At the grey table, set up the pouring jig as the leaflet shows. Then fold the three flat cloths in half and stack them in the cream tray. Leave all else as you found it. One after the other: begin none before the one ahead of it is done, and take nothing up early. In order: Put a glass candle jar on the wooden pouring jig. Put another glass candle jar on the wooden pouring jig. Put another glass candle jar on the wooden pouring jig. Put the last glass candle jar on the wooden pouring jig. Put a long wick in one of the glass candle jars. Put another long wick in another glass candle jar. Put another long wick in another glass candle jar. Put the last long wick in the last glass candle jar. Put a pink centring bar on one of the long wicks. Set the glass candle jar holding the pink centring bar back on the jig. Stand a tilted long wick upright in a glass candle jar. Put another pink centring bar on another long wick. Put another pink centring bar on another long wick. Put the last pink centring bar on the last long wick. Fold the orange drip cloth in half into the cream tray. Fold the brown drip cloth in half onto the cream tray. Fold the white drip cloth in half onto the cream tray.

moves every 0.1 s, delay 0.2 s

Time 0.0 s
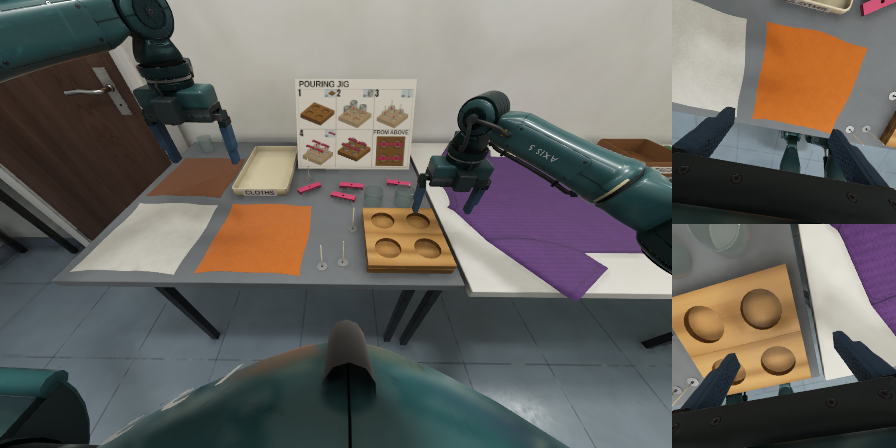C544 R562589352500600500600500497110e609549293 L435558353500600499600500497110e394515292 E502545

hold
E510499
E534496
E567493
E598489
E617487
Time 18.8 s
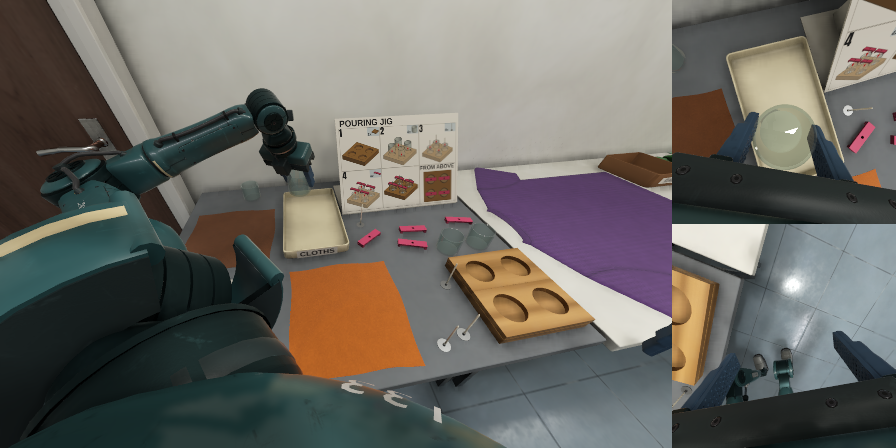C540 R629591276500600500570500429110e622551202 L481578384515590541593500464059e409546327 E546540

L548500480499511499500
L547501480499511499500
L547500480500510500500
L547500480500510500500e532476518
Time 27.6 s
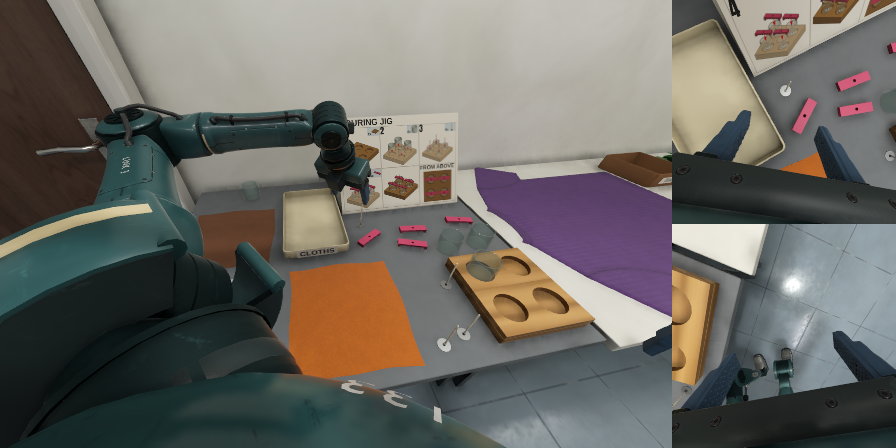C540 R629591276500600500570500429110e622551202 L504580375520590538588500453079e420536338 E546540

L453501520500489501500
L452502519501488500500e480521479
L452501519501488500500e483520481
L453500519500489500500e487519483
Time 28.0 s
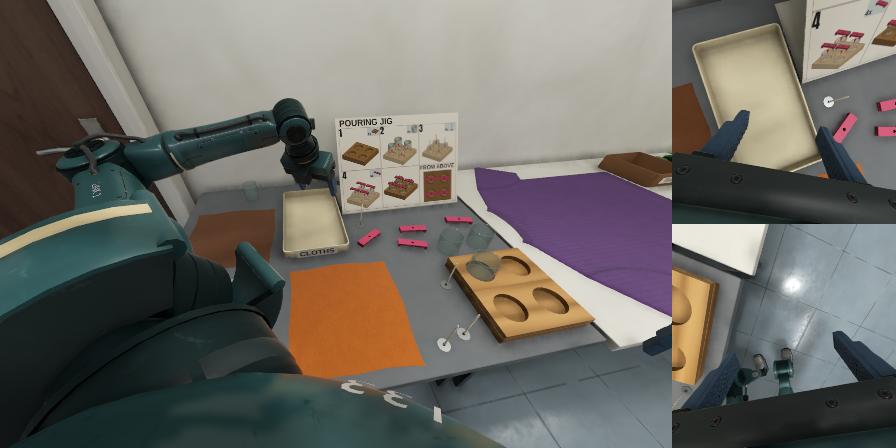C540 R629591276500600500570500429110e622551202 L483581383513590542595500470079e410545329 E546540

L452501519500489501500
L452502519500488501500
L452501519500488500500
L453501519500488500500
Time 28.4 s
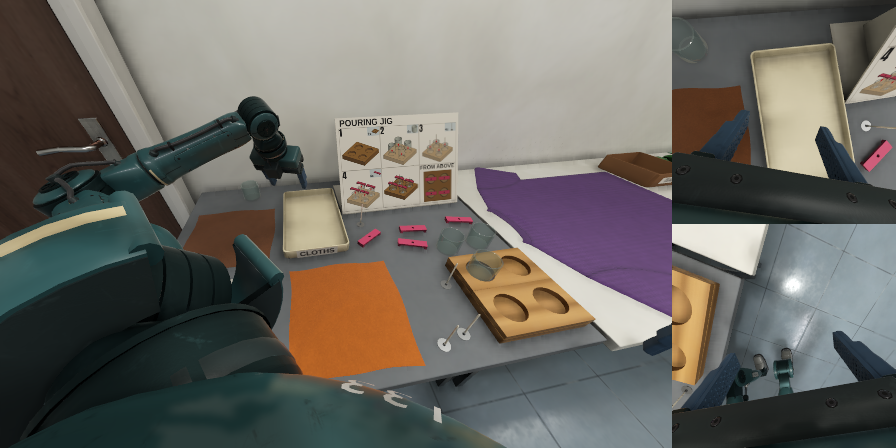C540 R629591276500600500570500429110e622551202 L463582391506590543599500486079e404552321 E546540

L457502518500488501500e496506493
L463504518500489501500e499506497
L466510523501491500500
L467516530501494500500
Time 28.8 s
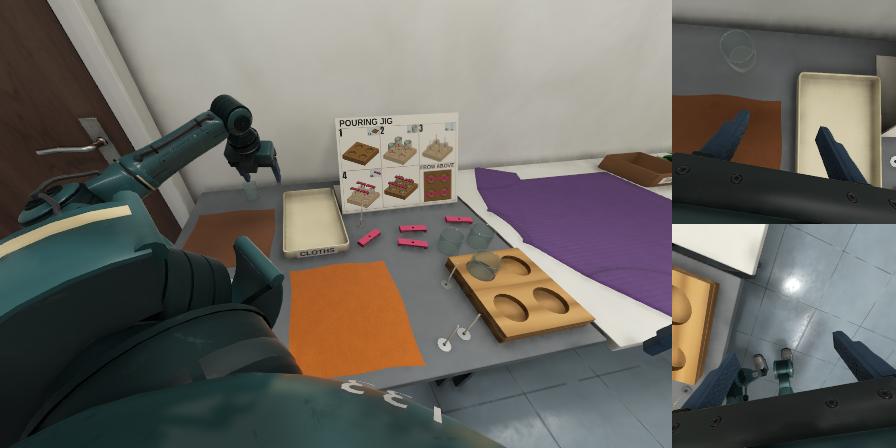C540 R629591276500600500570500429110e622551202 L444583399498590543600500504079e402555318 E546540

L469521533500494500500
L473523534500494500500
L478521530501494501500
L481517525501495501500
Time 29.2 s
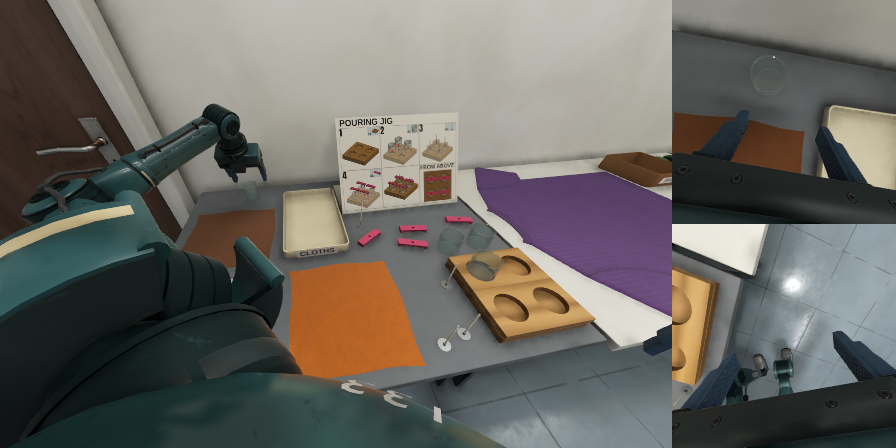C540 R629591276500600500570500429110e622551202 L430591412494590542599500513079e404552321 E546540

L486512519501497500500
L491509514501498500500
L496505507
L499501502500499500500
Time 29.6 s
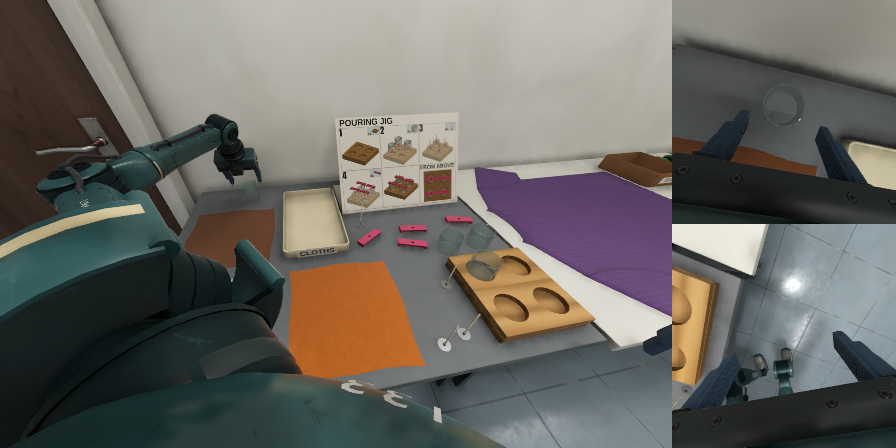C540 R629591276500600500570500429110e622551202 L423597421491590543598500519079e407548326 E546540

hold
hold
hold
hold
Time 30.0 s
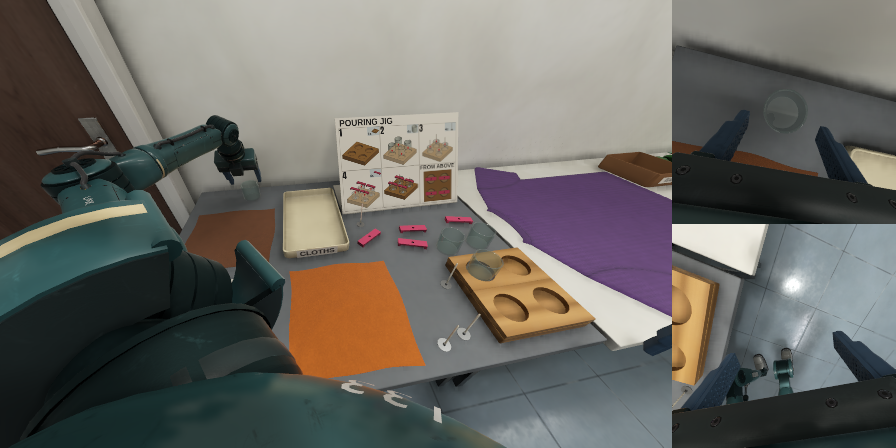C540 R629591276500600500570500429110e622551202 L423597421491590543598500520079e408547326 E546540

L500505502
L499511505
L499517508
L499520510
L499521510
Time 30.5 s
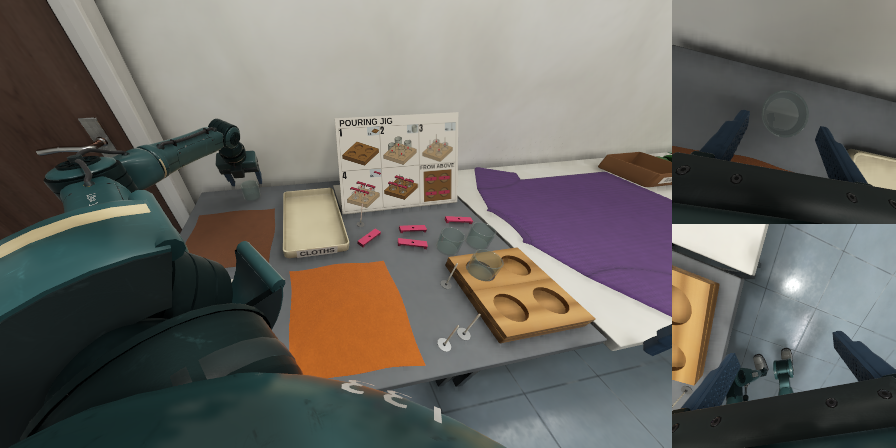C540 R629591276500600500570500429110e622551202 L423602423491590543598500520079e409546328 E546540

L499519509
L499515507500501499500
L499511505
L499506503500500500500
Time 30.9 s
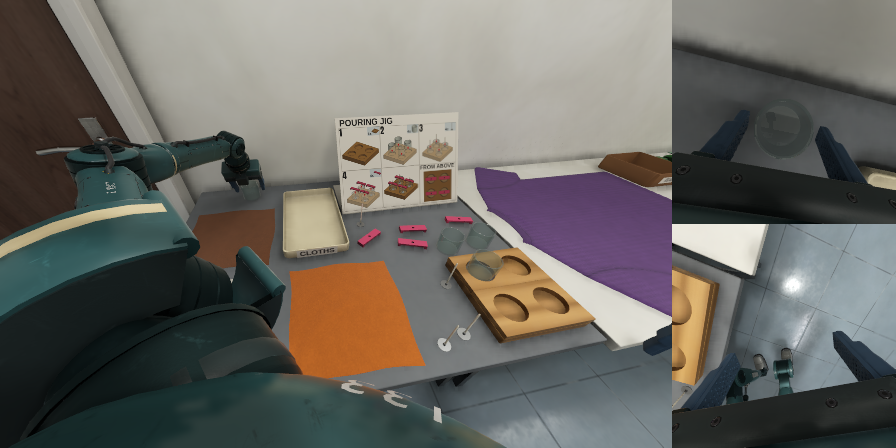C540 R629591276500600500570500429110e622551202 L422610427492590543598500520079e413543332 E546540

hold
hold
hold
L500500500500500500495
hold
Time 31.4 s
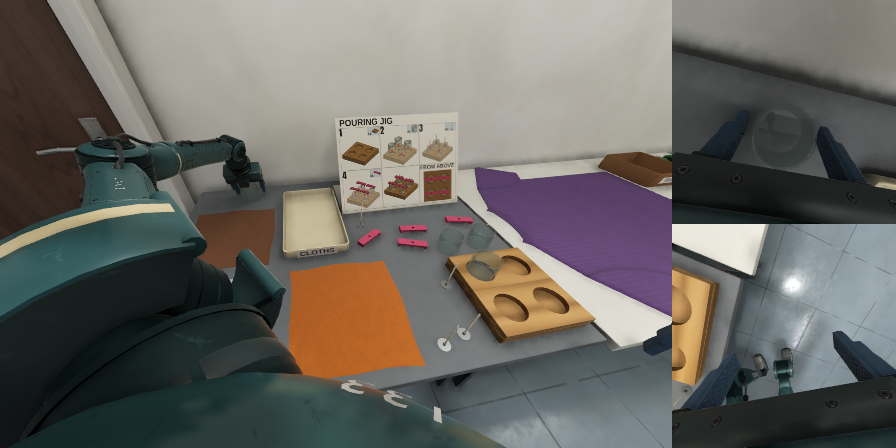C540 R629591276500600500570500429110e622551202 L422611428492590543598500520079e415543333 E546540

L500500500500500500495
hold
L500500500500500500495
hold
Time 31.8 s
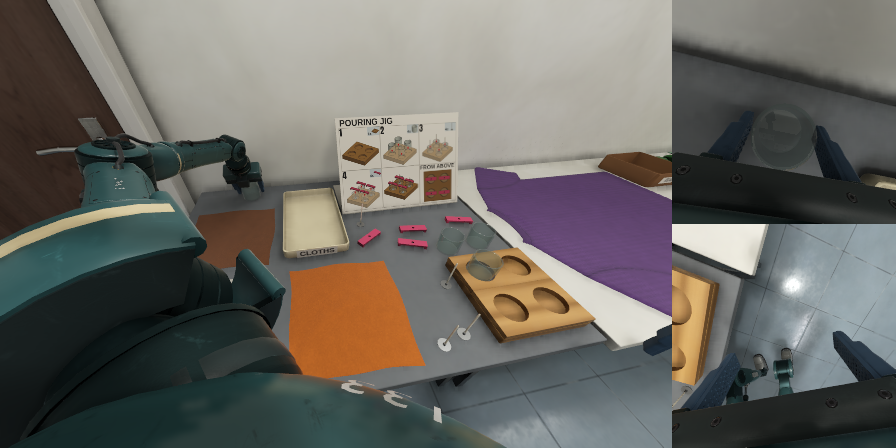C540 R629591276500600500570500429110e622551202 L422611428492590543598500520069e415543333 E546540

L500500500500500500495
hold
L501500500500500500495
hold
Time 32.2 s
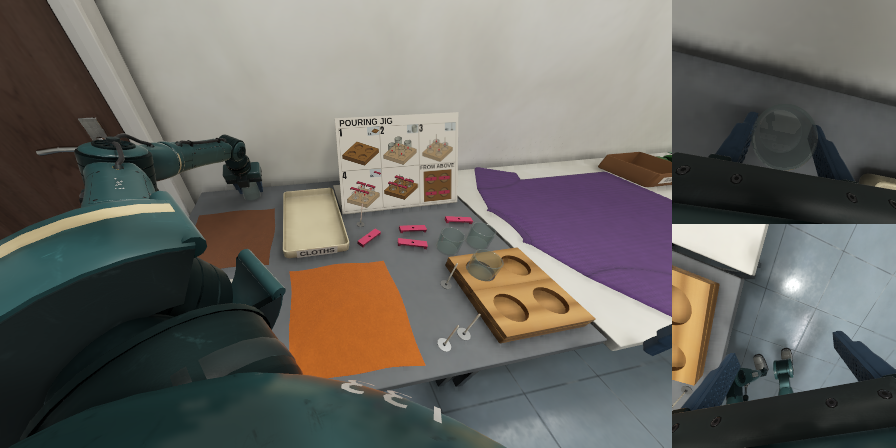C540 R629591276500600500570500429110e622551202 L422611428492590543598500520059e415543333 E546540

hold
L500500500
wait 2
L500492497
L501483493
L503472490
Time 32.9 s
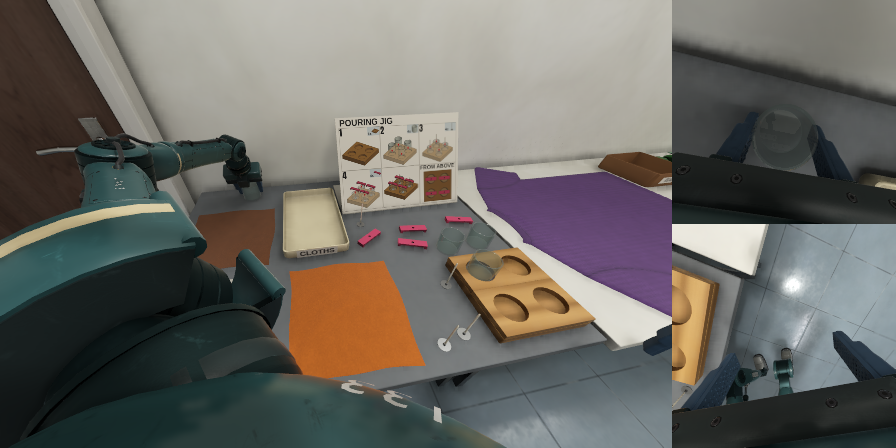C540 R629591276500600500570500429110e622551202 L422611428491590543598500520059e414543332 E546540

L505465487e486503487
L513465482500501500500
L522469477500503500500
L531477475500506500500
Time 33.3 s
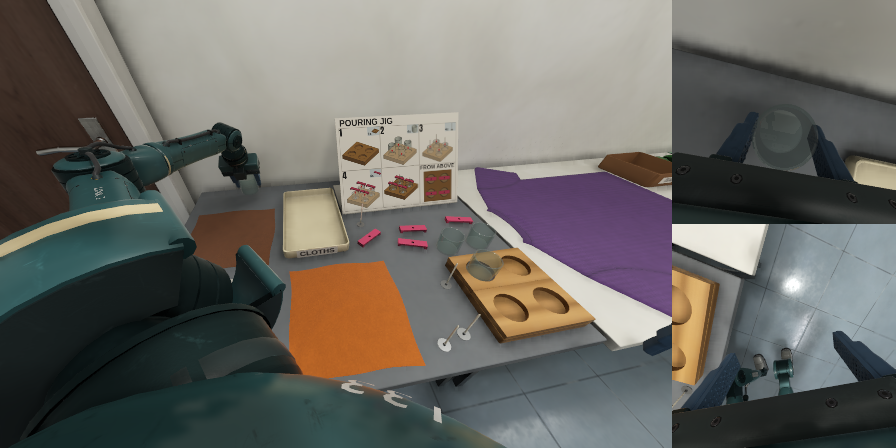C540 R629591276500600500570500429110e622551202 L424599423492590543598500519059e408546327 E546540

L537484475499509500500
L540488474499511500500
L543489473500511500500
L543489473500510500500
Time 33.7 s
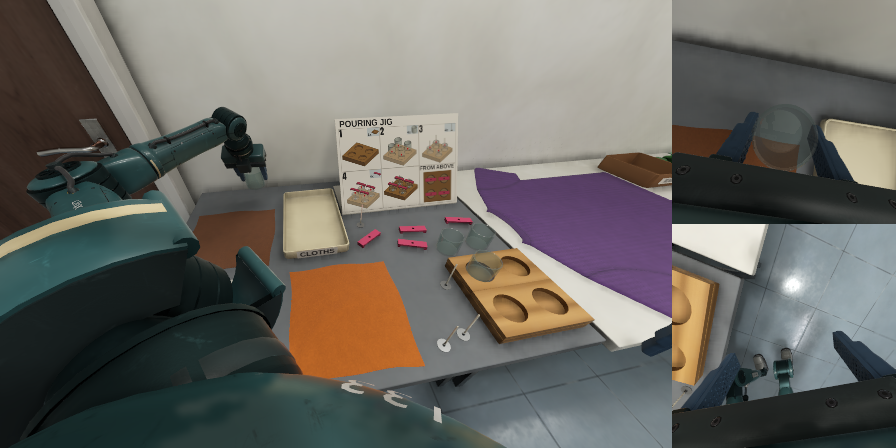C540 R629592276500600500570500429110e622551202 L438590412496590543600500509059e405548323 E546540

L543488472499509500500
L544488472499509499500
L543488473499510499500
L543488473500510500500e509498510
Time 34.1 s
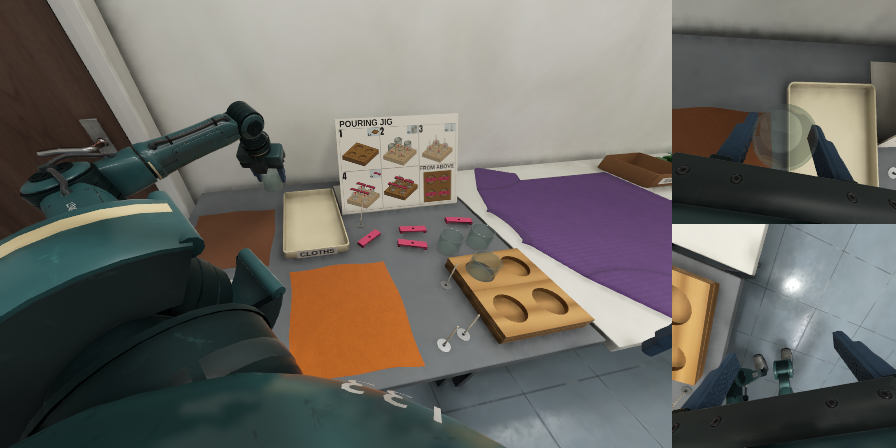C540 R629592276500600500570500429110e622551202 L456584401502590544600500495059e405547323 E546540

L543489472500509500500
L543490472500509500500
L543492472499509500500
L543495472499510500500
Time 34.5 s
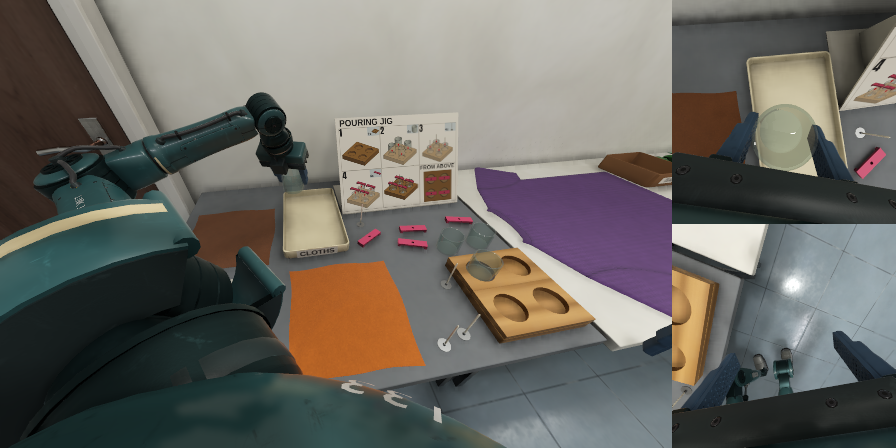C540 R629591276500600500570500429110e622551202 L475579389508590543598500481059e409544328 E546540

L543498472500511500500
L543499472500511499500
L544500471499511499500
L543500471499510500500
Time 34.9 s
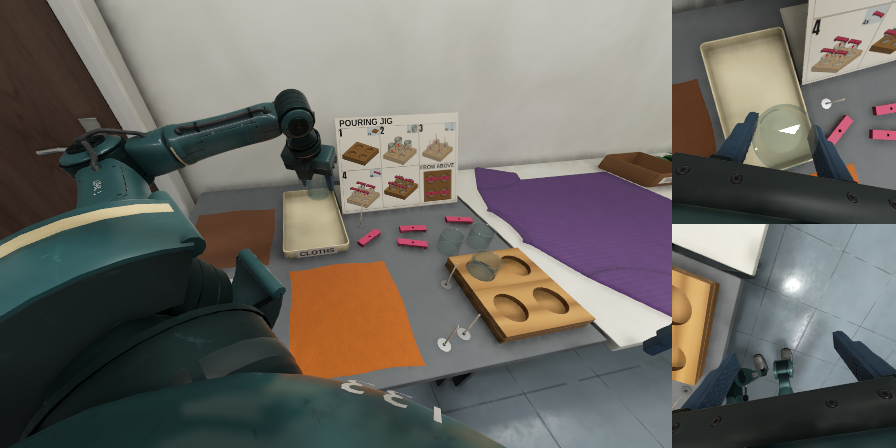C540 R629591276500600500570500429110e622551202 L494577377514590541594501466059e417539335 E546540

L543500472500510500500e530485518
L543501472500510500500e532484517
L543500472500510500500e535484516
L543500471500510499500e537486514
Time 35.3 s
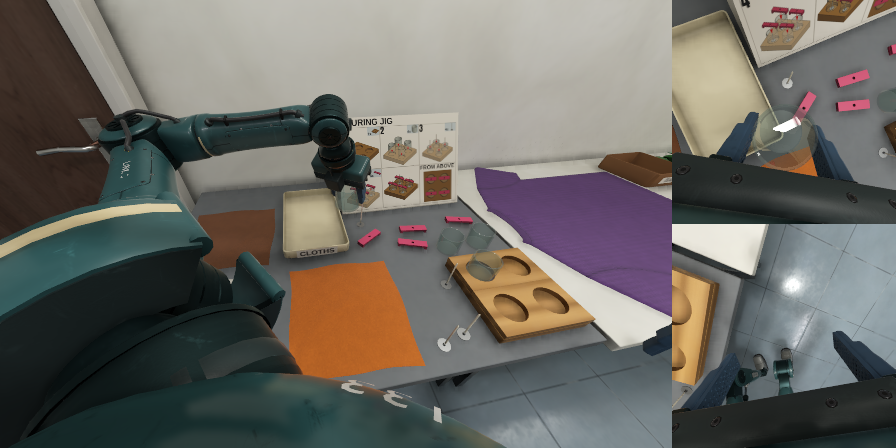C540 R629591276500600500570500429110e622551202 L513577365520590538588500452059e430533343 E546540

L543500471500510499500e539486512
L543500471500510500500e543486510
L543500472500510500500e543488508
L543500471500510499500e544490505
